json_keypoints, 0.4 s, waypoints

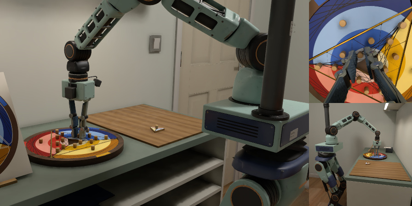R 531 275 44, 0 0 -100, -95 -30 0, 18. Base. Camera -410 918 410, 66 -72 -22, -73 -68 4
{"arm": {"points": [530.5, 274.4, 164.3, 549.2, 280.3, 44.4, 512.5, 268.8, 44.2]}, "base": [0.0, 0.0, 0.000]}

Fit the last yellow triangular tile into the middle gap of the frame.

{"arm": {"points": [530.3, 273.0, 172.1, 551.6, 280.8, 52.2, 510.1, 267.3, 51.9]}, "base": [0.0, -0.6, 0.000]}
